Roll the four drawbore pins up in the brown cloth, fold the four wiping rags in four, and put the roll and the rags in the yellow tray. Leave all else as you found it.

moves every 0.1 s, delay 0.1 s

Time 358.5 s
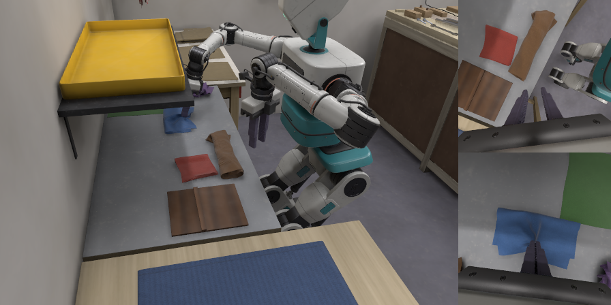C534 R453686593474597495478500598002e499619666 L524657495498600509568495573035e578608439

R491500499
R492500498
R495501499
R497502499
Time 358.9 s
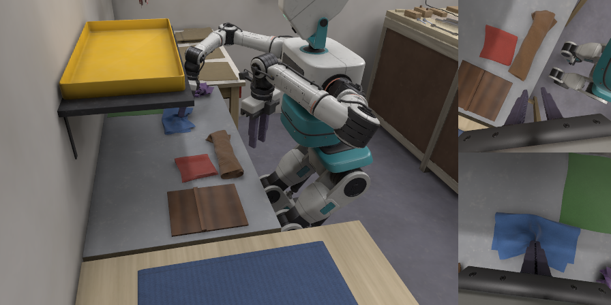C534 R449686592475597495478500598002e498619664 L524657495498600508568495573035e578608439

R499504500
R500506500
hold
hold
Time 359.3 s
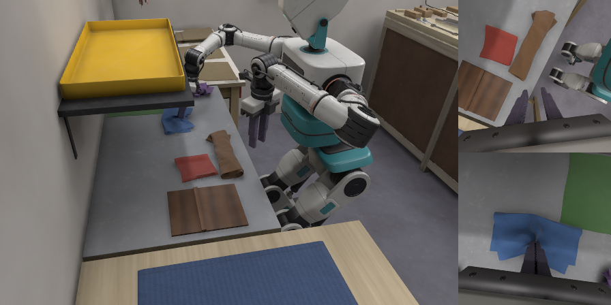C534 R449688592474597495478500598002e498620664 L524657495498600509568495573035e578608439

R500501500
hold
hold
R500500500
R500500500500500500510
R500501500500500500504
R500502500500500500511
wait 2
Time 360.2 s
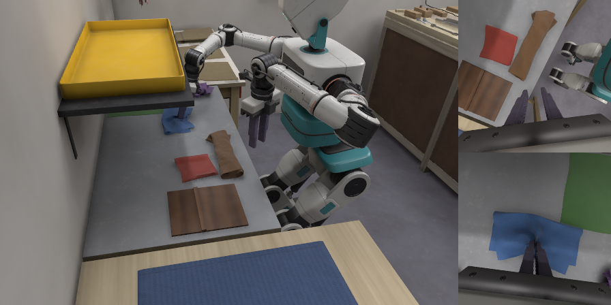C534 R449688592474596495478500598003e498620664 L524657495498600509568495573035e578608439

hold
R500501500500500500506
hold
hold
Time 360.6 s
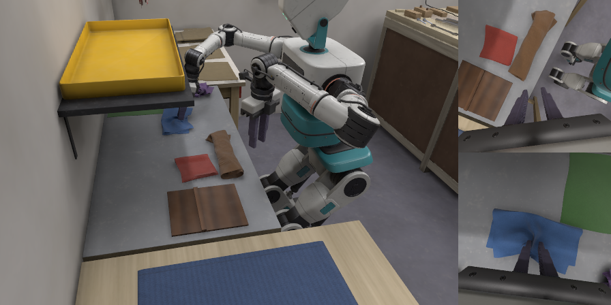C534 R449688593474596495478500598019e498620664 L524657495498600509568495573035e578608439

hold
R500501500500500500507
hold
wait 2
R500501500500500500507
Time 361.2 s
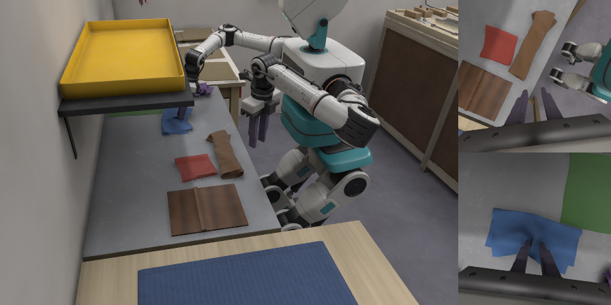C534 R449688593474596494478500598026e498620664 L524657495498600509568495573035e578608439

hold
hold
hold
R500501499500500500507
hold
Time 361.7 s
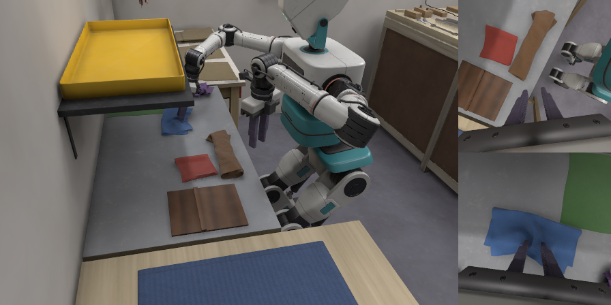C534 R449688593474596494478500598032e498620664 L524657495498600509568495573035e578608439

hold
hold
R499501500500500499507
hold
R500501500
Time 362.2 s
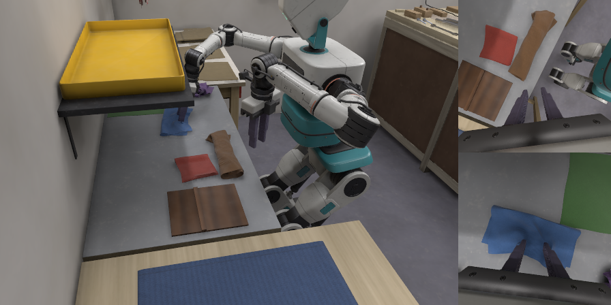C534 R449688592475597494478500598046e498620664 L524657495498600509568495573035e578608439

hold
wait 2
R499496500500500501500
R499490499500500502506
R498484497500500503500
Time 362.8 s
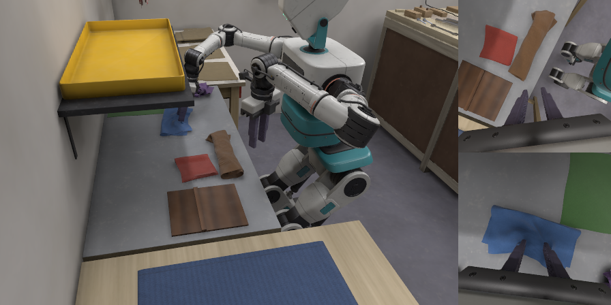C534 R449688592475597494478500598046e498620664 L524657495498600509568495573035e578608439

R495481495499500504522
R488481492499500507500
R482483490498500509514e499492496
R482487491498500508500e498493494
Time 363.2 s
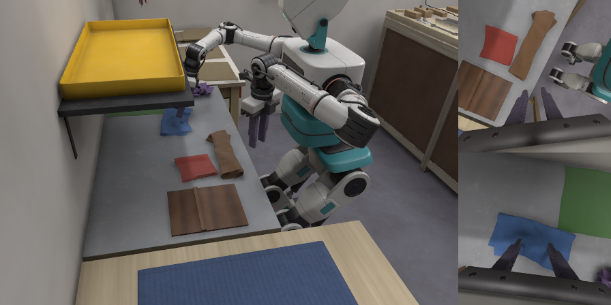C534 R446680590468594493478500598068e498617664 L524657495498600508568495573035e578608439

R485492493499500505500
R491496496
hold
hold
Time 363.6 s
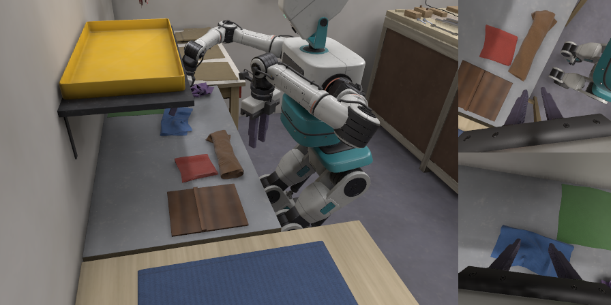C534 R440676587461592492478500598075e497616661 L524657495498600508568495573035e578608439

hold
R502500504500500500496 L494501509500502501497
R504500508500500500488 L488501520499504502500
R506501513500500499500 L481502530497506503500
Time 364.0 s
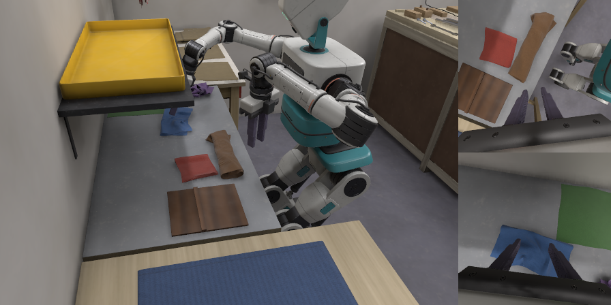C534 R440676588460591492478500598073e497616662 L522657498498600508570496572034e576608439

R507501515500500498491 L476503535497508505493
R507500515 L473504537497509505500e463486521
R507500515500500499492 L473505537497509505497
R508500514501500498500 L473505537497509505500
